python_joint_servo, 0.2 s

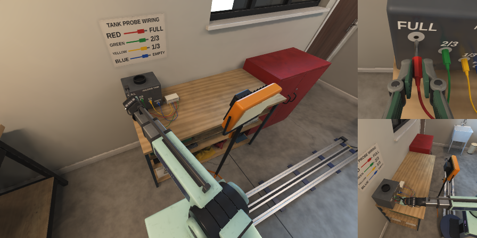R joints -12 89 75 79 156 38 20, 833 109 976, 80 -9 -59, 0 -99 14, 13. Torso joints 635. Base. Camera 27 137 1623, 61 -28 -74, -41 -91 0
arm.servo_j([-0.210, 1.546, 0.075, 0.079, 2.726, 0.672, 0.348])
arm.gripper.move(0.013)
torso.move(0.635)
base.move(0.000, 0.000, 0.000)

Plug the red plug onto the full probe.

arm.servo_j([-0.212, 1.546, 0.077, 0.081, 2.718, 0.675, 0.359])
arm.gripper.move(0.000)
